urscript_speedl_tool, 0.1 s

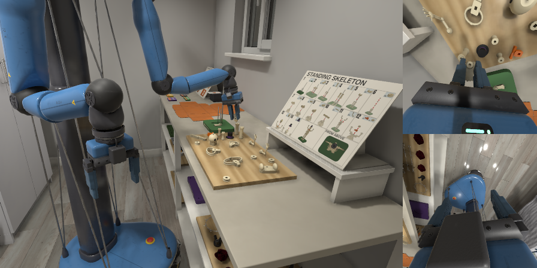R -209 327 502, -1 100 0, -74 0 -67, 94. L 179 332 1141, 22 98 0, -89 20 41, 22. Base. Camera 466, 1 35 94, 100 -2 0

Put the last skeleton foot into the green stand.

speedl(in_tool([0.000, 0.000, 0.000, 0.00, 0.00, 0.00]), a=5) # right
rq_move(0) # right
speedl(in_tool([-0.124, 0.081, -0.049, 0.33, 0.05, -1.24]), a=5) # left
rq_move(255) # left
set_base([0.000, 0.000, 0.00])
